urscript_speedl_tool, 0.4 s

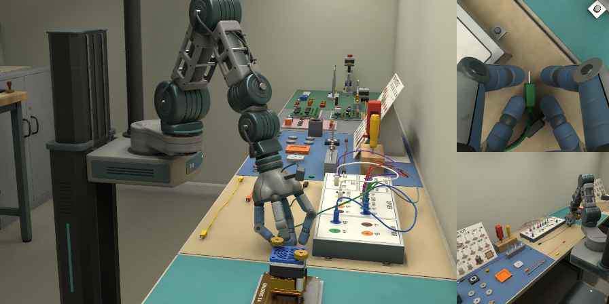R 138 497 1183, 26 92 -31, -94 32 15, 33, tips 0 -26 157, 25 0 158, 0 26 158, -25 0 158. Base. Camera 525, 0 24 97, 100 -1 0

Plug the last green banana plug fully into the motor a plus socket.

speedl(in_tool([-0.002, 0.003, 0.007, 0.00, 0.00, 0.00]), a=5)
rq_move(203)
set_thumb([0.000, 0.000, 0.000])
set_index([0.000, 0.000, 0.000])
set_middle([0.000, 0.000, 0.000])
set_ring([0.000, 0.000, 0.000])
set_base([0.000, 0.000, 0.000])
